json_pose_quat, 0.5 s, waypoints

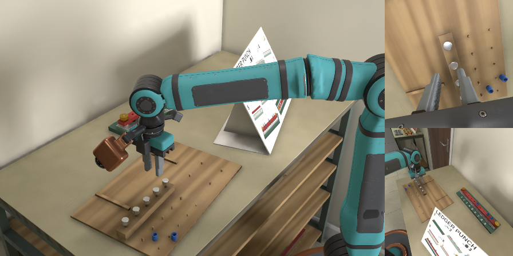R 535 330 121, 0 -1 -100, -100 -7 0, 28. Base. Camera -143 1001 878, 53 -65 -55, -78 -63 0
{"arm": {"position": [0.535, 0.330, 0.121], "rotation": [0.003, 0.730, -0.683, 0.003], "gripper": 0.028}, "base": [0.000, 0.000, 0.000]}

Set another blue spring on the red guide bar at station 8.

{"arm": {"position": [0.437, 0.439, 0.065], "rotation": [0.001, 0.730, -0.683, -0.002]}}
